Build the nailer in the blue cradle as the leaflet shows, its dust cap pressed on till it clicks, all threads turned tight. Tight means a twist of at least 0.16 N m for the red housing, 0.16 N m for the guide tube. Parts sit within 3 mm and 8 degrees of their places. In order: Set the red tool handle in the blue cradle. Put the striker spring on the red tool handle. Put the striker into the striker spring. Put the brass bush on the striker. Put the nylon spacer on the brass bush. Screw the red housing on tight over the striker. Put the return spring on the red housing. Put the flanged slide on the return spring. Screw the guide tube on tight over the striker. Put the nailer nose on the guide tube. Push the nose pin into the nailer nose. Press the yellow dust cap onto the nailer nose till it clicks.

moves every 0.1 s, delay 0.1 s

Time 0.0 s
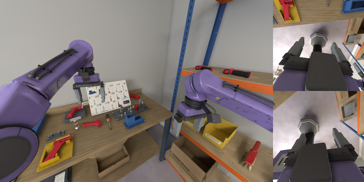C523 R555579323500600500597500524094e619557279 L447556348500600500597500524094e441538273 E486523

hold
R497500503
R493500508
R485500518
R476500529
R469500539
R464500545e464484532
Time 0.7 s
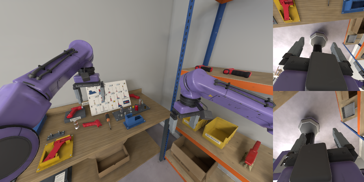C523 R551579328500600500597500524094e615553282 L447556348500600500597500524094e441539273 E486523

R463500546e460487533
R463500545e459490532
R469500538e464493526
R477500529
R486500517
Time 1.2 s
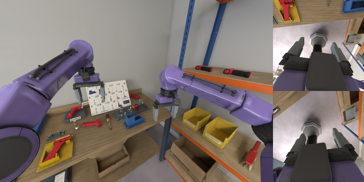C523 R536579346500600499597500524094e598547295 L447556348500600500597500524094e441538273 E486523

R494500508
hold
hold
hold
hold
